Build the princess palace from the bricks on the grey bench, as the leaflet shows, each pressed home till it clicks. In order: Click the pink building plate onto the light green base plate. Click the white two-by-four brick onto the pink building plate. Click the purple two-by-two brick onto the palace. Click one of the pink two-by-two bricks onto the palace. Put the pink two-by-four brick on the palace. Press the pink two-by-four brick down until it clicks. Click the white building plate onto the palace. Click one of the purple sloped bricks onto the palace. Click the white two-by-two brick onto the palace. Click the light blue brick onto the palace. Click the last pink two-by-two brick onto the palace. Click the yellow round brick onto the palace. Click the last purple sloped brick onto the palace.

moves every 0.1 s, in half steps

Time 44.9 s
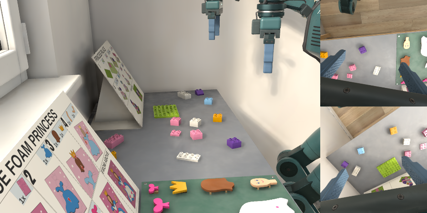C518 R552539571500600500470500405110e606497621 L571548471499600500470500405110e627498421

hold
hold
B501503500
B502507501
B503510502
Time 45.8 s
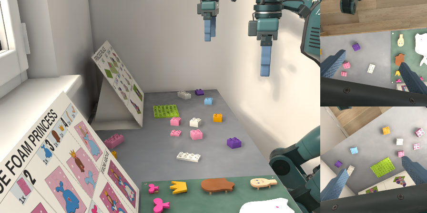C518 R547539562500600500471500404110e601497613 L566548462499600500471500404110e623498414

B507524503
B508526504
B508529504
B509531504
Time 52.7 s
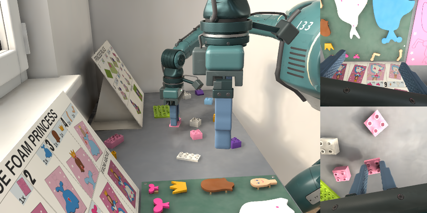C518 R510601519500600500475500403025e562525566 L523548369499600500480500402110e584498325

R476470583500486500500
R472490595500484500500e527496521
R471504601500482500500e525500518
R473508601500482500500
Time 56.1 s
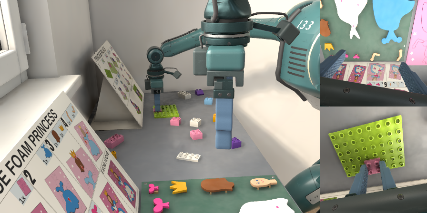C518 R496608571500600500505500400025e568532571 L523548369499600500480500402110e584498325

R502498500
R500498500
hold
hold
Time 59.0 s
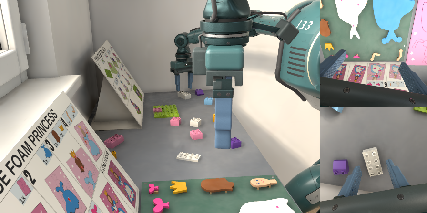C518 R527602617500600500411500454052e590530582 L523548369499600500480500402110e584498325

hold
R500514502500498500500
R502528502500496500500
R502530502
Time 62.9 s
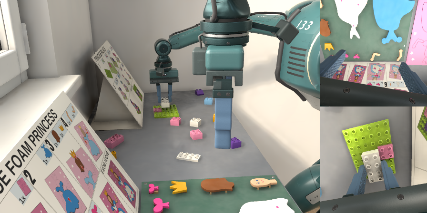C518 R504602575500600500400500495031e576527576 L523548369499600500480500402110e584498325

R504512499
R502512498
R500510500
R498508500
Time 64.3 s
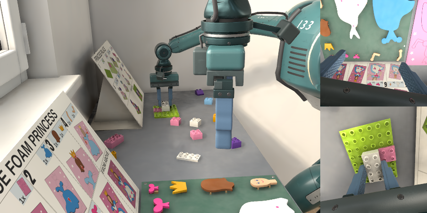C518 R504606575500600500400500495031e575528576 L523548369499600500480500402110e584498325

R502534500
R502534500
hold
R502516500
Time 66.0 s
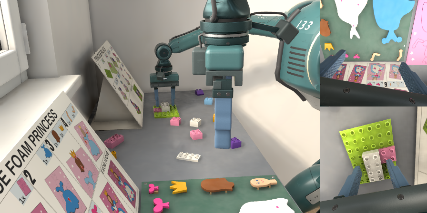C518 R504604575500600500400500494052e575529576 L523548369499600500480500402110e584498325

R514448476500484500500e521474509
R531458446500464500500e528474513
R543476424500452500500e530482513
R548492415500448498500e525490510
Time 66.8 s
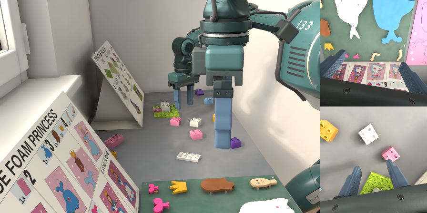C518 R522597543500600500427500431052e584523580 L523548369499600500480500402110e584498325

R551504411498448500500
R549502411500448500500
R549502411500448498500
R551504413498448498500e464494482
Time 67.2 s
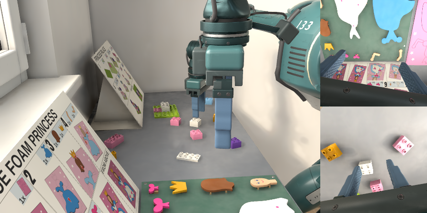C518 R533598523500600501460501408052e580523578 L523548369499600500480500402110e584498325

R551504413498448500500e461494479
R551502411498448500500e452494472
R551502411498448498500
R549502413500448500500
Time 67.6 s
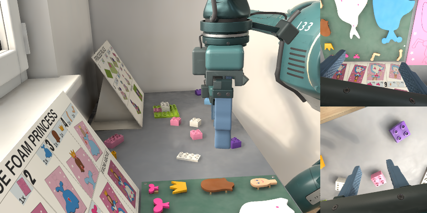C518 R544599503500600500499500400052e569521572 L523548369499600500480500402110e584499325

R548504417500450500500
R543506426498456500500
R534510441498466500500
R525518458498476500500
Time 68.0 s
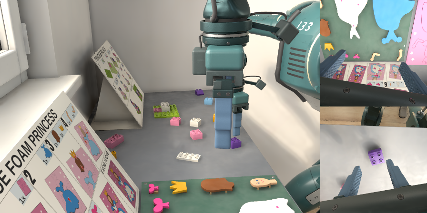C518 R553600488499600500530500404052e556523561 L523548369499600500480500402110e584499325

R514518476498486500500
R506508491
hold
R500500500
hold
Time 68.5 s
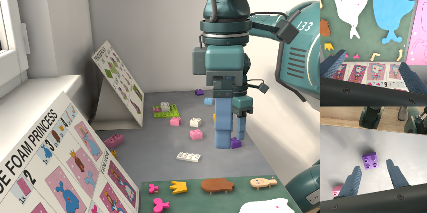C518 R554602486500600500533500406052e553524558 L523548369499600500480500402110e584499325

R499510504
R500526510
R500534510e502516502
R501532506e497510495
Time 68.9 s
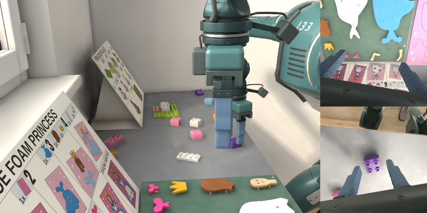C518 R554607488500600500533500406052e554527558 L523548369499600500480500402110e584499325

R502522502e497508495
Re498508498
R500502500
hold
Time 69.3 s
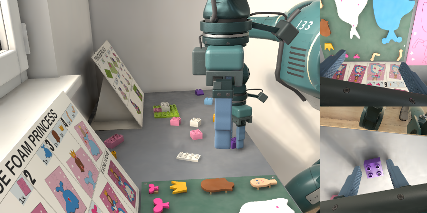C518 R554610488500600500533500406052e553528558 L523548369499600500480500402110e584498325

hold
R500500500500500500460
R500500500502500500460
R500500500502500500460
R500500500500500500460
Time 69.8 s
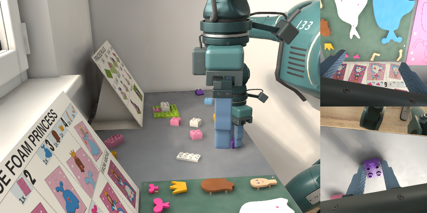C518 R554610488500600500533501406031e553528558 L523548369499600500480500402110e584498325

hold
hold
R495486505
R488460514500502500500
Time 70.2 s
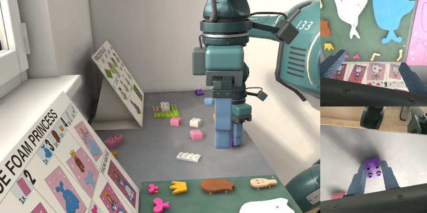C518 R553607489500600500533500406031e554527558 L523548369499600500480500402110e584498325

R474452536500518500500
R457462566500544500500
R443476586500562498500
R438482591500568498500
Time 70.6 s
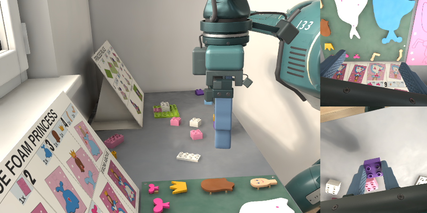C518 R543600504501600499498499400031e566522570 L523548369499600500480500402110e584498325

R438484591502568500500
R438486591502566500500e552492531
R438488591502566500500e539494521
R438490591502566500500e530498515
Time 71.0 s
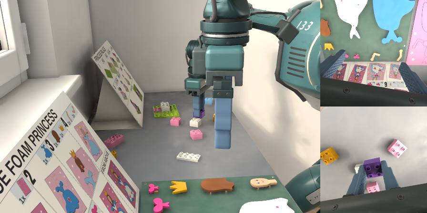C518 R530596524500600500449500414031e578521577 L523548369499600500480500402110e584499325

R438494591502566500500
R440498592502568500500
R440500592502566500500
R438502593502566502500
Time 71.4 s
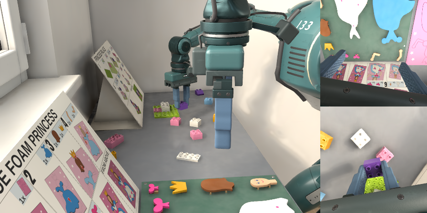C518 R517596545501600500413500450031e581522578 L523548369499600500480500402110e584498325

R441502588502564502500
R446502580502558500500e481500491
R455508566502548500500e478498488
R466516547502532502500
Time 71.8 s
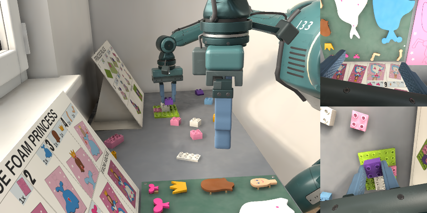C518 R506597561500600500401500489031e577523577 L523548369499600500480500402110e584498325

R481520527502518502500
R492514511
R498508502500500500500
hold
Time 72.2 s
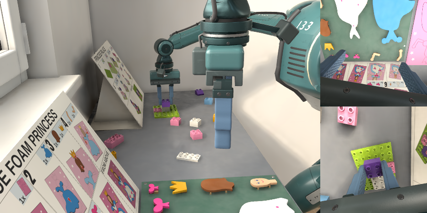C518 R504600563500600500400500494031e575525576 L523548369499600500480500402110e584498325

R500500498
hold
hold
R500506498
R503512496
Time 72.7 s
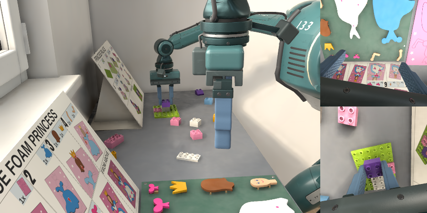C518 R504600563500600500400500494031e575525576 L523548369499600500480500402110e584498325

R503516496
R500518498
R500518500
R500516502
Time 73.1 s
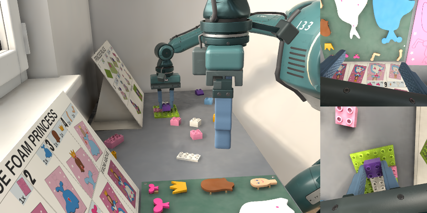C518 R505604563500600500400500494031e575526576 L523548369499600500480500402110e584498325

R500512502
R500508500
R500506500
R500506500
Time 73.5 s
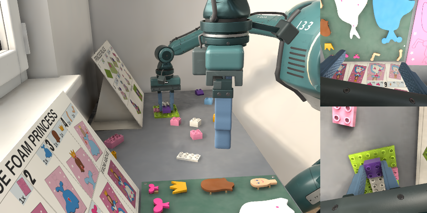C518 R505606563500600500400500494031e574527575 L523548369499600500480500402110e584498325

R500506500
R500506500
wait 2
R500500500
R500496502
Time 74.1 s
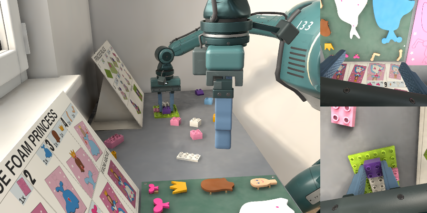C518 R505607563500600500400500494031e574528575 L523548369499600500480500402110e584498325

hold
hold
R500502500
hold
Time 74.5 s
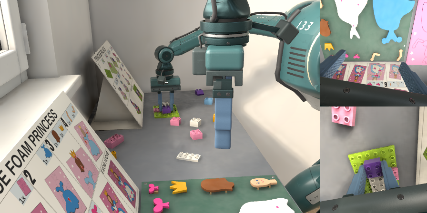C518 R505607563500600500400500494031e574528575 L523548369499600500480500402110e584499325

R500504500
R500504500
R500504500
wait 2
R500508500
R500514500
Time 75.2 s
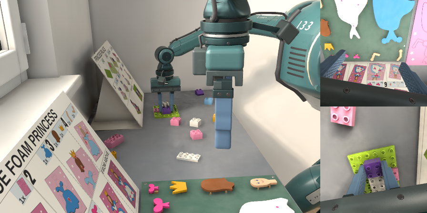C518 R505607563500600500400500494031e574528575 L523548369499600500480500402110e584498325

R500518500
R500522500
R500518500
hold
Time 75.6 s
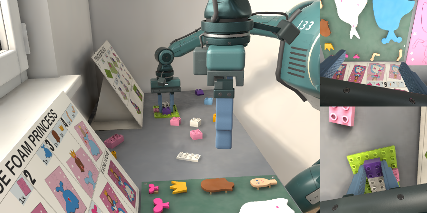C518 R505608563500600500400500494031e574528575 L523548369499600500480500402110e584498325

R500510500
R500504500
R500502500
R502500500
hold
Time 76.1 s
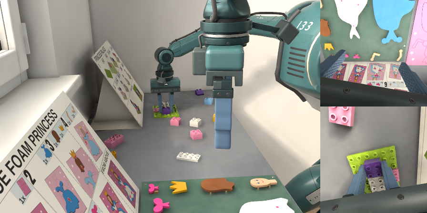C518 R504608563500600500400500494031e574528575 L523548369499600500480500402110e584499325

hold
hold
R500500500500500500521
hold
hold
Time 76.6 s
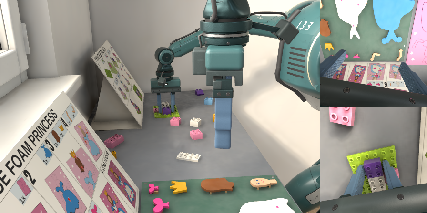C518 R505608563500600500400500494038e574528575 L523548369499600500480500402110e584498325

hold
hold
hold
R500484500
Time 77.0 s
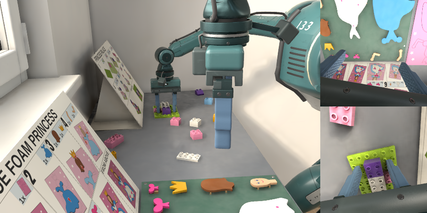C518 R505608563500600500400500494052e574528575 L523548369499600500480500402110e584498325

R501454496e508478503
R508442473500498500500e510468504
R524454437500494500500
R535474412500492498500
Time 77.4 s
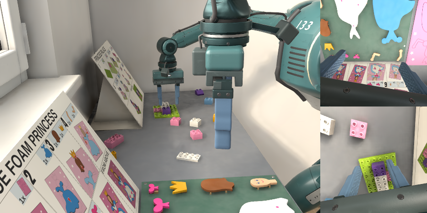C518 R507598556499600500400499492052e576523576 L523548369499600500480500402110e584498325

R538492403500492498500
R539504397498492500500
R541508395498492500500e482492489
R541506397498492500500e474488484
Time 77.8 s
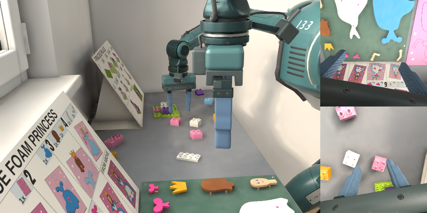C518 R516598534500600500401500486052e574522575 L523548369499600500480500402110e584498325

R541506397500492500500
R540508401500492500500
R535508408498492500500
R528512426498494498500
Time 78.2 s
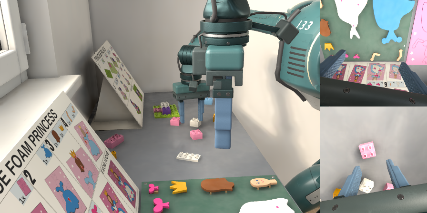C518 R525599510500600500402500479052e566521570 L523548369499600500480500402110e584498325

R521518449498496498500
R513518472
R506510489500498500500
hold
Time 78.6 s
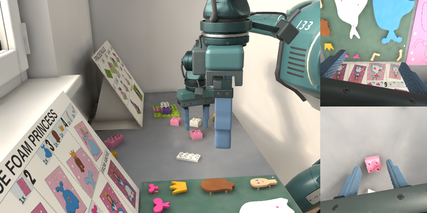C518 R527602505500600500403500478052e562523566 L523548369499600500480500402110e584498325

hold
R500500500
R499508504
R501524508500502500500
R500532510500504500500e500508500
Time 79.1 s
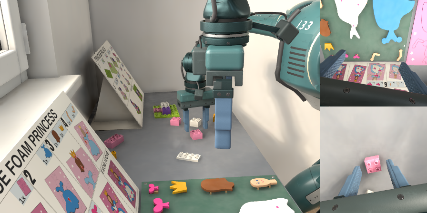C518 R527605506500600500402500478052e562524566 L523548369499600500480500402110e584498325

R501530506
R500520500
R500510500
hold
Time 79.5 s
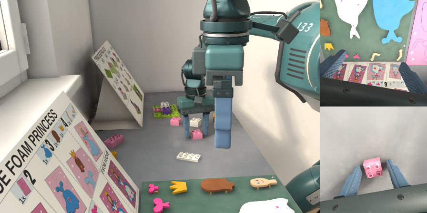C518 R527609507500600500402500479052e561525566 L523548369499600500480500402110e584499325

hold
R500500500500500500460
R500500500500500500460
R500500500500500500460
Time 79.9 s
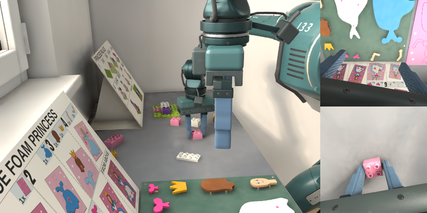C518 R527609507500600500402500479033e561525566 L523548369499600500480500402110e584499325

R500500500500500500462
hold
hold
R500496500
R500472500
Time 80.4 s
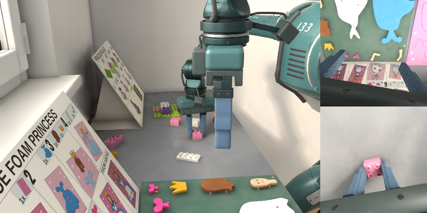C518 R527609507500600500402500479031e561525566 L523548369499600500480500402110e584499325

R497448508
R488444535500502500500
R480452562500504500500
R473470581500506500500
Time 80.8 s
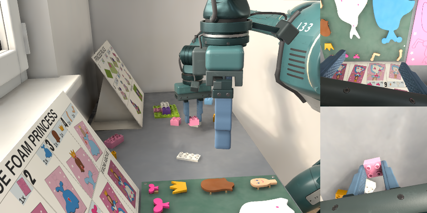C518 R525598514500600500402500480031e568521571 L523548369499600500480500402110e584499325

R469490592500506500500e544496529
R468500596500506500500e539500525
R468500596502506500500e533500520
R468500596502504500500
